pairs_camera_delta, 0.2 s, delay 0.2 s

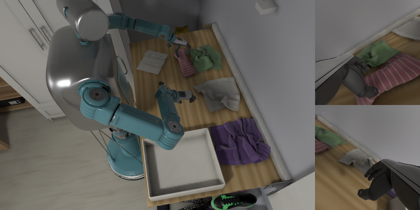R 160 -24 1224, 17 36 92, 96 -25 -8, 40, tips 15 19 124, 21 74 125, 4 74 125. L 177 -355 1494, 17 67 72, -95 31 -7, 55, tips 15 -12 124, 21 -82 125, 4 -82 125. Base. Camera 1915, -11 -54 -84

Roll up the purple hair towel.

R: position x=+0 y=+0 z=+0 grip=-1 thumb thumb_x=+0 thumb_y=+0 thumb_z=+0 index index_x=+0 index_y=+0 index_z=+0 middle middle_x=+0 middle_y=+0 middle_z=+0 | L: position x=-13 y=+9 z=-35 rotation rx=+0.0 ry=+4.8 rz=-2.6 grip=+1 thumb thumb_x=+0 thumb_y=+1 thumb_z=+0 index index_x=+0 index_y=+0 index_z=+0 middle middle_x=+0 middle_y=+0 middle_z=+0
